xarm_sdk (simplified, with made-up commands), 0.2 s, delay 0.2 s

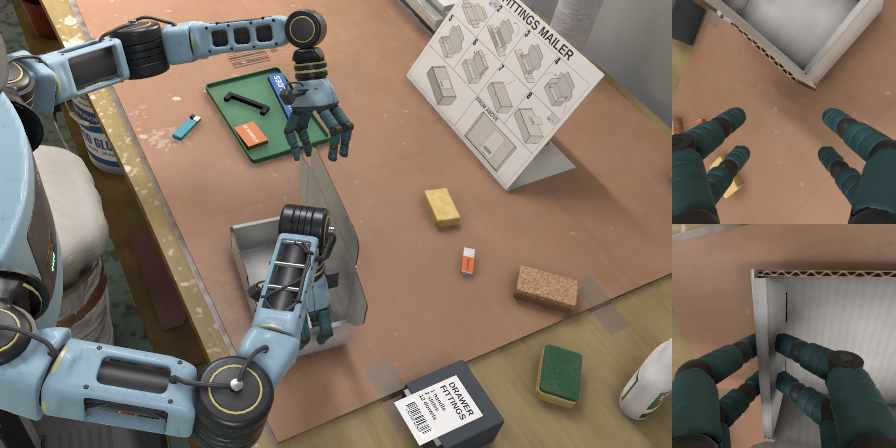R 484 -120 48, 2 -19 -98, -7 98 -19, 2, tips 19 -20 130, 19 -1 128, -19 -2 128, -19 -20 130. L 585 187 155, 2 -57 -82, -65 62 -44, 61, tips 19 39 131, 19 -39 131, -19 -38 131, -19 39 131. Base. Camera 270 -739 1061, 24 62 -75, 96 -28 8
right.set_servo_cartesian([484.4, -120.5, 47.9, -169.1, 0.2, -176.2])
right.set_gripper_position(19)
right.move_thumb(18.5, -19.7, 129.9)
right.move_index(18.6, -1.0, 127.9)
right.move_middle(-18.6, -1.6, 127.9)
right.move_ring(-18.6, -20.2, 130.4)
left.set_servo_cartesian([585.2, 186.9, 155.3, -151.6, -20.8, -144.7])
left.set_gripper_position(463)
left.move_thumb(18.7, 38.6, 131.1)
left.move_index(18.6, -38.6, 130.9)
left.move_middle(-18.6, -38.3, 131.1)
left.move_ring(-18.6, 38.7, 130.9)
base.move(0.0, 0.0, 0.0)

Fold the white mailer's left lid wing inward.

right.set_servo_cartesian([484.4, -121.1, 41.7, -169.4, -0.2, -176.1])
right.set_gripper_position(0)
right.move_thumb(18.5, 6.8, 116.9)
right.move_index(18.6, -31.4, 102.4)
right.move_middle(-18.6, -32.0, 102.3)
right.move_ring(-18.6, 18.3, 108.1)
left.set_servo_cartesian([592.1, 173.4, 154.6, -151.2, -20.6, -144.4])
left.set_gripper_position(465)
left.move_thumb(18.7, 38.3, 131.2)
left.move_index(18.6, -37.9, 131.5)
left.move_middle(-18.6, -38.4, 131.0)
left.move_ring(-18.6, 38.8, 130.8)
